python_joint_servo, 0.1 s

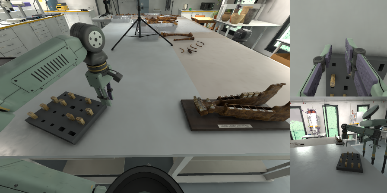R joints -86 108 64 114 62 105 71, 578 157 121, 0 0 -100, -96 29 0, 26. Torso joints 617. Base. Head -1 43. Camera 239 -1 451, 73 -1 -68, -1 -100 0
arm.servo_j([-1.501, 1.881, 1.118, 1.994, 1.086, 1.826, 1.239])
arm.gripper.move(0.026)
torso.move(0.617)
base.move(0.000, 0.000, 0.000)
head.move(-0.009, 0.751)

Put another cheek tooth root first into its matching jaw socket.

arm.servo_j([-1.592, 1.881, 1.166, 1.934, 1.123, 1.814, 1.445])
